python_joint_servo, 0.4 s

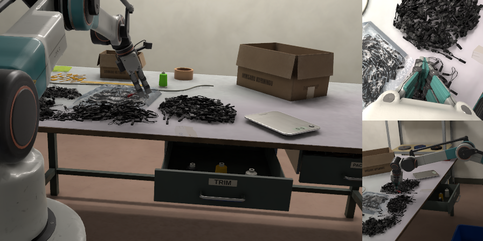R joints 0 72 103 -22 73 -106, 976 -83 226, 29 -36 -89, -92 -37 -15, 0. Torso joints 22. Camera -476 -296 584, 95 5 -30, 6 -100 5
arm.servo_j([-0.007, 1.252, 1.799, -0.385, 1.279, -1.852])
arm.gripper.move(0.000)
torso.move(0.022)

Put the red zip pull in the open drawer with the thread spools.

arm.servo_j([-0.008, 1.194, 1.769, -0.386, 1.280, -1.851])
